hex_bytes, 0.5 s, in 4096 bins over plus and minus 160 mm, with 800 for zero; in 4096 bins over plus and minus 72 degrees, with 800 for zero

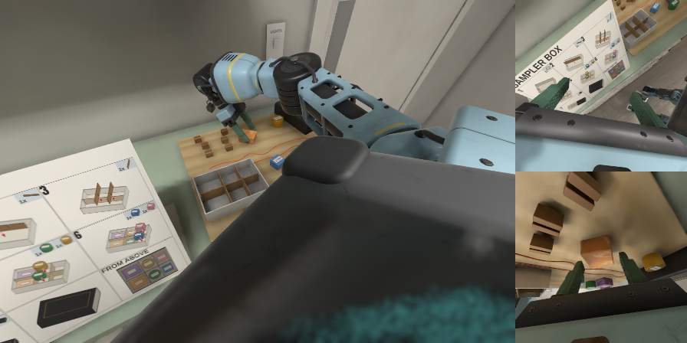R -34 432 562, 55 82 -16, 27 0 96, 64. L -284 142 -26, -2 80 61, 90 28 -34, 110. Base. Head -49 49. Camera 1375, 0 76 66, 100 0 0

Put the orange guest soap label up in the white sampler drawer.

8037F37FA800800800A22800800800800800800000800800800800800
